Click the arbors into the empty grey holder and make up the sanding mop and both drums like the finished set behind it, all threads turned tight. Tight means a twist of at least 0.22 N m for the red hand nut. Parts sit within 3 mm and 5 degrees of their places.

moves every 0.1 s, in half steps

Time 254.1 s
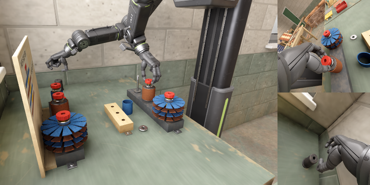C523 R400564462482598499402482493025t513513590i513566591m505536563r491533556l482533550e492508506 L513558422500600500420500560029t512482604i520440606m504440606r491464547l482465543e513468383

L503498500500370500500t500503500i499499500m500498500e538526415
L502500499500372500500t500504500i500497500m500497500
L500500500501372502500t500503500i500497500
L502500499501372502500t500501500r500501501l500500501e566524405
L503500497501372502500r500500503l500501503
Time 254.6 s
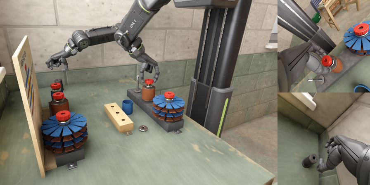C523 R400564462482598499402482493025t513513590i513566591m505536563r491533556l482533550e493508506 L513558422500600499410499456037t512486604i519436606m504437606r491464547l481465543e524473363

L503500497503372500500m501499500r500501504
L502500499501372502500t501499500l501502504e570498422
L502498499501376502500i500501500r501502504l500500503
L502500499500380503500r500501504l500500501
L505498503501384502500r500501503l500500501e574520451
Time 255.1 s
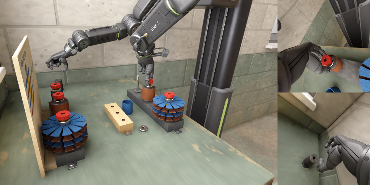C523 R400564462482598499402482493025t513513590i513566591m505536563r491533556l482533550e493508506 L512558421500600498487498401036t513485604i519436606m505436606r492466553l481466548e538473347

L508496506504388502500e613570459
L507496505504386502500r500500501l501500501e647612475
L504498499501380504500l501500501e651622505
L502500496498372504500
L500500497498368504500
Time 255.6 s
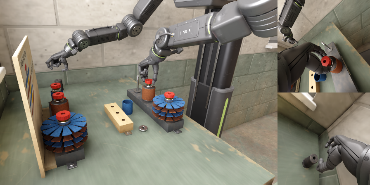C523 R400563462482598499402482493025t513513590i513566591m505536563r491533556l482533550e492508507 L513558422502600500569499428036t513485604i519437606m505436606r491466555l482467549e566493343

L499500498498368504500l500501501
L500498500498368504500e569592596
L502496499497392503500
L503496500497436503500
L501498502497474503500
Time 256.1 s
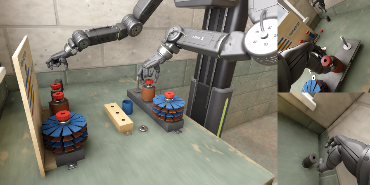C523 R400564462482598499402482493025t513513590i513566591m505536563r491533556l482533550e492508506 L513558421501600501600499503036t513485604i519437606m505436606r492466555l482468550e580511360

L501498502
hold
hold
hold
hold
L503498503
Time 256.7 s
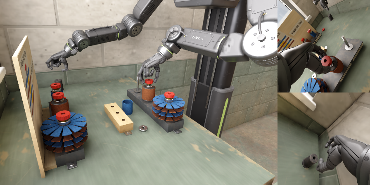C523 R400564462482598499402482493025t513513590i513566591m505536563r491533556l482533550e492508506 L513558421500600500600500509036t513485604i519437606m505436606r492466555l482468550e581512361

hold
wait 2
Lt500497500i500504500m500504500
Lt500495500i500506500m500506500
Li501506500m500506500
Lt500501500i500506500m500506500
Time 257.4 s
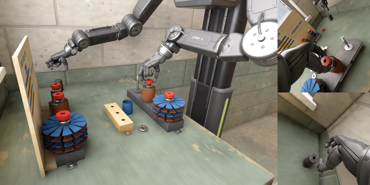C523 R400564462482598499402482493025t513513590i513566591m505536563r491533556l482533550e492508506 L513558421500600500600500509030t513483605i520441606m505441606r492466555l482468550e581512361

Lt500497499i500503499m500503499
Lt501489498i499506498m500505498r500500499l500499499
Lt501481496i499508498m500507497r500500497l501500498
Lt502480495i499509497m500508496
L503498500500508500500i499510497m499509496l501500498
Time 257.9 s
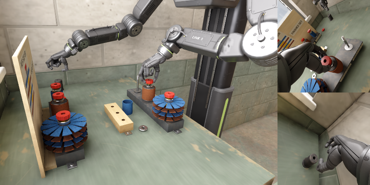C523 R400564462482598499402482493025t513513590i513566591m505536563r491533556l482533550e492508506 L513558421500600500600500509027t513481604i520442605m506442605r492466553l482467548e581512361

L501500502500544500500i499511497r500500498l501500498
L501500502500586500500r500500498
L501498502502616499500m500509497r500500498l500500498e445418408
L501498502503628500500
L503498503503630500500r500500498l500500498
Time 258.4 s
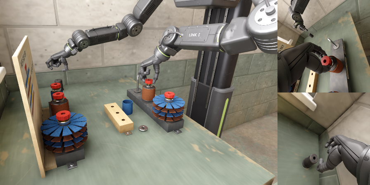C523 R400564462482598499402482493025t513513590i513566591m505536563r491533556l482533550e492508506 L513558422500600499580499440027t513482604i520442605m505443605r492466551l482467545e572500348

L503498503503630500500
L503498503502624499500
L500498500502620499500r500499498l500499499
L499498498499618498500
L499498498499620498500
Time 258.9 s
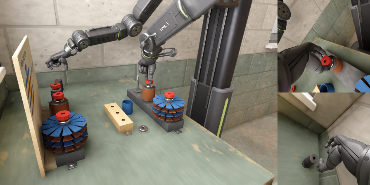C523 R400564462482598499402482493025t513513590i513566591m505536563r491533556l482533550e493508506 L513558422500600499507499400026t514482604i521443605m505443605r492466548l482466544e543475344

L501498502502624499500
L504498502503628497500e438512566
L504498502503630497500t498481495m500507498r500499499l500499499
L504498502500630497500e428498585
L503498503499632498500
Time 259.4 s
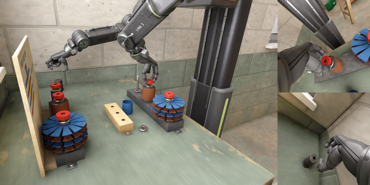C523 R400564462482598499402482493025t513513590i513566591m505536563r491533556l482533550e492508506 L513558422500600501416500445026t514481604i521442605m505443605r492465547l482465543e528475358

L503498503497632500500e433486597
L504498502498632501500e435472600
L504498502499630498500
L503498500499630498500e450464598
L503498500497630500500e457458594
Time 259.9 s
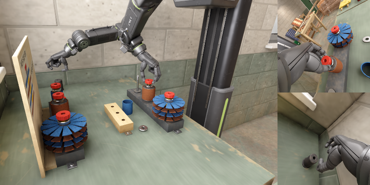C523 R400564462482598499402482493025t513513590i513566591m505536563r491533556l482533550e493508506 L513558422500600501405500531026t514481604i521442605m505443605r492465547l482465543e515470378

L503498500498632501500e463452589
L503498500498630501500
L503498500497600500500
L503496500497556500500
Lt498482495i497512497m501509497r499499500
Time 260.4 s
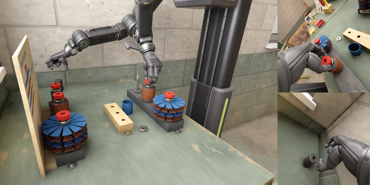C523 R400564462482598499402482493025t513513590i513566591m505536563r491533556l482533550e493508506 L513558421500600500460500592026t514481604i521442605m505442606r492465547l482465543e510463392

Lt498483496i497511497m501508497
L503498500t497488497i498509498m501506498
Lt498489497i499508498
L504498502501470502500t500495499i500504499m500503499e502504490
L503498503501426502500t501500500i500499500m499500500
